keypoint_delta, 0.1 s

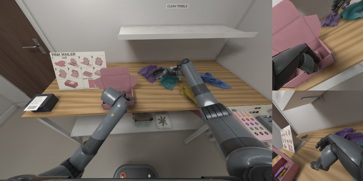R 149 436 584, -84 46 -27, -29 3 96, 50, tips 17 13 123, 27 80 125, 6 80 125, -16 81 121. L -78 506 376, 14 99 1, 8 0 -100, 0, tips 17 -38 123, 24 -51 125, 6 -52 123, -13 -51 121. Base. Head 0 46. Camera 564, 0 72 70, 100 0 0

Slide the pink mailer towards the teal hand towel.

R500500500502500496499500504t500500500i500501500m500499500r500499500 L540499500500500500500500500t504473488i499517493m500505497r500503499 B500500500 E499500
